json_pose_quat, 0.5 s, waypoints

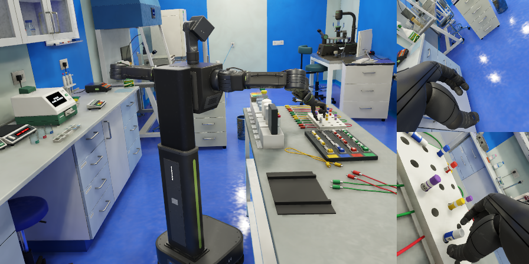R 551 -477 54, 3 -28 -96, 89 -43 15, 23, tips 12 15 104, 12 64 105, 6 37 62, -9 33 56, -18 33 50. L 281 532 134, 0 0 -100, -67 -74 0, 36, tips 13 -15 105, 20 -64 105, 6 -64 105, -8 -34 55, -18 -33 50. Base. Camera -1220 -1184 614, 69 64 -32, 66 -75 -6
{"right": {"position": [0.551, -0.477, 0.054], "rotation": [0.126, 0.843, 0.520, -0.063], "gripper": 0.023, "thumb": [0.012, 0.015, 0.104], "index": [0.012, 0.064, 0.105], "middle": [0.006, 0.037, 0.062], "ring": [-0.009, 0.033, 0.056], "little": [-0.018, 0.033, 0.050]}, "left": {"position": [0.281, 0.532, 0.134], "rotation": [0.001, -0.932, 0.362, 0.003], "gripper": 0.036, "thumb": [0.013, -0.015, 0.105], "index": [0.020, -0.064, 0.105], "middle": [0.006, -0.064, 0.105], "ring": [-0.008, -0.034, 0.055], "little": [-0.018, -0.033, 0.050]}, "base": [0.000, 0.000, 0.000]}

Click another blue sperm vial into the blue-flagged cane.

{"right": {"position": [0.550, -0.482, 0.053], "rotation": [-0.039, 0.885, 0.418, 0.201], "gripper": 0.022, "thumb": [0.013, 0.015, 0.104], "index": [0.012, 0.063, 0.105], "middle": [0.005, 0.036, 0.062], "ring": [-0.009, 0.034, 0.055]}, "left": {"position": [0.281, 0.532, 0.135], "rotation": [0.001, -0.932, 0.362, 0.002]}}
